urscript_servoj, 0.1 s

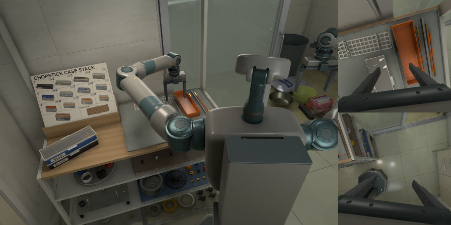R joints 133 65 -112 117 -66 98 -130, 469 -379 278, 0 0 -100, 0 -100 0, 128. L joints 101 43 -104 87 -82 84 58, 670 309 102, -1 1 -100, 26 -97 -1, 103. Torso joints 649. Base. Camera -570 186 951, 78 11 -61, 8 -99 -7
servoj([2.3289, 1.1329, -1.9552, 2.0459, -1.1586, 1.7081, -2.2610]) # right
rq_move(0) # right
servoj([1.7554, 0.7583, -1.8215, 1.5271, -1.4329, 1.4596, 1.0057]) # left
rq_move(50) # left
set_torso([0.649])
set_base([0.000, 0.000, 0.0000])

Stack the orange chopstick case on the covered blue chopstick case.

servoj([2.3294, 1.1337, -1.9548, 2.0467, -1.1574, 1.7080, -2.2605]) # right
servoj([1.6857, 0.6073, -1.8203, 1.3863, -1.4509, 1.4090, 1.1244]) # left
set_base([0.000, 0.000, 0.0003])
